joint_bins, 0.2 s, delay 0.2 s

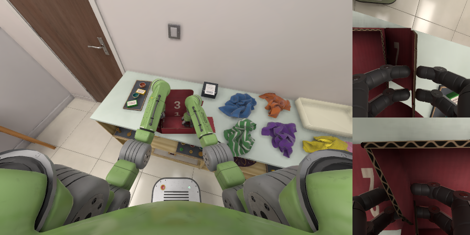R joints -13 -4 58 39 37 -113 -41, 525 -95 5, 1 0 -100, -2 100 0, 0, tips 18 -10 130, 18 6 130, -18 9 130, -18 -8 131. L joints -16 -4 65 48 43 -146 -22, 522 137 122, 2 25 -97, 1 97 25, 6, tips 18 13 130, 18 -9 129, -18 -9 129, -18 13 129. Torso joints 727. Base. Head 0 57. Camera 101 -1 760, 54 0 -84, 0 -100 0

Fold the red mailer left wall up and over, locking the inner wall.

128 128 128 128 128 128 128 1 128 128 128 128 128 128 128 128 128 128 128 128 153 120 129 138 144 135 105 49 128 128 128 128 128 128 128 128 128 128 128 128 128 128 128 128 128 128
